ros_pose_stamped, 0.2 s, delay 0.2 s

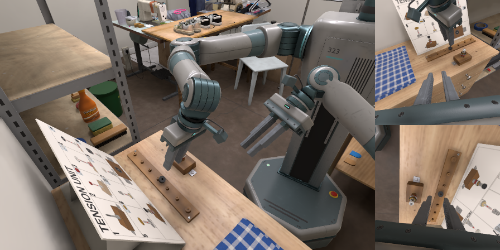R 712 -319 106, 12 -32 -94, 98 -9 16, 34. L 571 -146 145, 65 -41 -64, -53 -85 0, 24. Base. Camera 1024 -2 600, -60 -49 -63, -60 80 -4
right_pose: {position: {x: 0.7120, y: -0.3191, z: 0.1061}, orientation: {x: 0.736, y: 0.654, z: -0.061, w: 0.164}}
right_gripper: {position: 0.0336}
left_pose: {position: {x: 0.5712, y: -0.1464, z: 0.1454}, orientation: {x: 0.870, y: -0.251, z: 0.408, w: 0.117}}
left_gripper: {position: 0.0243}
base: {forward: 0.0000, left: 0.0000, turn_left: 0.000}

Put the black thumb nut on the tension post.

right_pose: {position: {x: 0.7327, y: -0.3341, z: 0.0572}, orientation: {x: 0.631, y: 0.736, z: -0.158, w: 0.184}}
left_pose: {position: {x: 0.5710, y: -0.1461, z: 0.1455}, orientation: {x: 0.870, y: -0.251, z: 0.408, w: 0.117}}
base: {forward: -0.0001, left: 0.0000, turn_left: 0.000}
